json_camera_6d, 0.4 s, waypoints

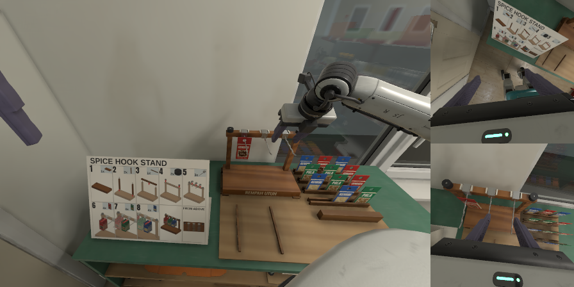R 250 -17 550, 2 42 91, 100 3 -4, 67. L -303 7 171, 0 81 59, 87 -30 41, 128. Base. Head -30 36. Camera 1385, 0 -81 -59
{"right": {"position": [0.250, -0.017, 0.550], "rotation": [0.046, -0.906, 0.420, 0.999, 0.034, -0.036], "gripper": 0.067}, "left": {"position": [-0.303, 0.007, 0.171], "rotation": [-0.501, -0.507, 0.701, 0.865, -0.296, 0.405], "gripper": 0.128}, "base": [0.000, 0.000, 0.000], "head": [-0.525, 0.628]}

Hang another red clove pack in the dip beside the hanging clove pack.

{"right": {"position": [0.393, 0.019, 0.528], "rotation": [0.046, -0.905, 0.423, 0.999, 0.032, -0.041], "gripper": 0.067}, "left": {"position": [-0.303, 0.007, 0.171], "rotation": [-0.501, -0.508, 0.700, 0.865, -0.294, 0.406], "gripper": 0.128}, "base": [0.000, 0.000, 0.000], "head": [-0.523, 0.628]}
